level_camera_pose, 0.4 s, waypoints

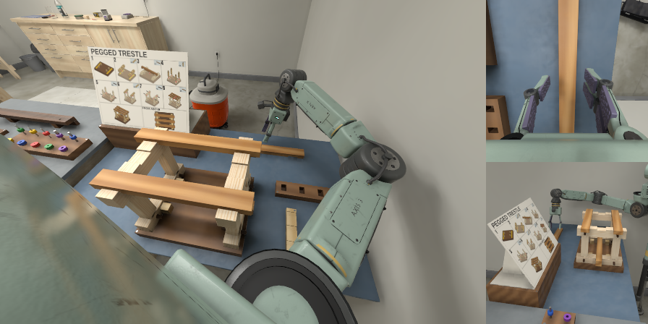R 107 468 579, -25 97 4, 17 1 99, 60. Base. Head 31 49. Camera 575, 0 75 66, 100 0 0
R527617395475597504517501599060 B500500500 E500500

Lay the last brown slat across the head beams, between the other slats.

R527635395475597504517500599060
